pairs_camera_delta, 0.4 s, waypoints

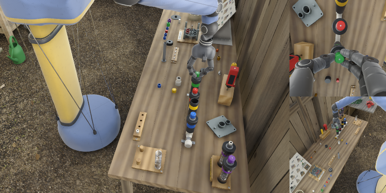R 279 -121 1278, -3 71 71, -98 -16 12, 11, tips 0 -16 175, 15 16 176, -15 18 177. Base. Camera 1019, 0 -71 -70

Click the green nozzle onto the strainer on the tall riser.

position x=-2 y=+7 z=+7 rotation rx=+0.0 ry=+0.0 rz=-0.2 grip=-11 thumb thumb_x=+0 thumb_y=+29 thumb_z=-16 index index_x=+0 index_y=-23 index_z=-10 middle middle_x=+0 middle_y=-25 middle_z=-11 | base forward=+0 left=+0 turn_left=+0.0
